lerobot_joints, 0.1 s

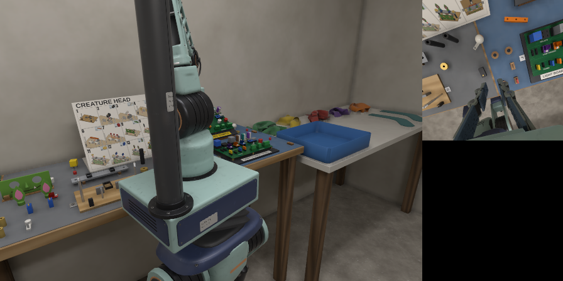R joints -10 12 -55 130 15 43 -43, 289 -225 143, 0 0 -100, -22 -98 0, 29. Torso joints 394. Base. Camera -460 376 448, 69 -65 -33, -69 -72 -3
{"j1.pos": -9.6, "j2.pos": 12.5, "j3.pos": -54.7, "j4.pos": 130.1, "j5.pos": 14.9, "j6.pos": 43.4, "j7.pos": -43.0, "grip.pos": 21, "t1.pos": 393.6, "forward.pos": 0.0, "left.pos": 0.0, "turn_left.pos": 0.0}

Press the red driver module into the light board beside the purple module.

{"j1.pos": -21.1, "j2.pos": 7.3, "j3.pos": -53.9, "j4.pos": 134.4, "j5.pos": 9.4, "j6.pos": 41.9, "j7.pos": -26.7, "grip.pos": 21, "t1.pos": 393.6, "forward.pos": -0.1, "left.pos": -0.2, "turn_left.pos": 0.0}
